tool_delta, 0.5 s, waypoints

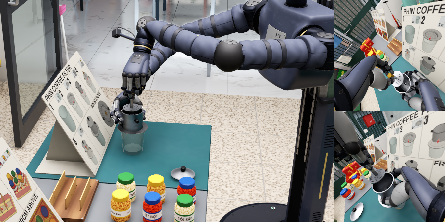R -98 811 1654, 37 48 -80, -91 0 -41, 60, tips 15 10 125, 24 85 125, 6 84 125, -10 43 56, -22 42 51. L -98 714 1635, 0 100 0, 32 0 95, 6, tips 15 -36 124, 24 -57 125, 6 -58 125, -10 -43 56, -22 -42 51. Base. Camera 929, 1 43 90, 100 -2 0

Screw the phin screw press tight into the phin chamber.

R500500500500500500486t502536492i499482498m500480496r500501500l501499501 L504513538500500500494t502484494i498509496m500508496r500500500l501501500 B499500500
